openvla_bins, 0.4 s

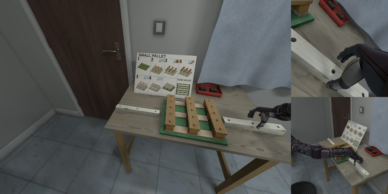R 568 125 570, 0 79 61, 19 -60 77, 56, tips 13 5 105, 20 74 105, 6 74 105, -8 34 55, -18 33 50. Base. Camera 488, 0 -79 -61

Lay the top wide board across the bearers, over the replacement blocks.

127 136 132 128 129 129 162 128 130 128 128 127 128 128 127 128 128 128 128 128 128 128 128 128 128
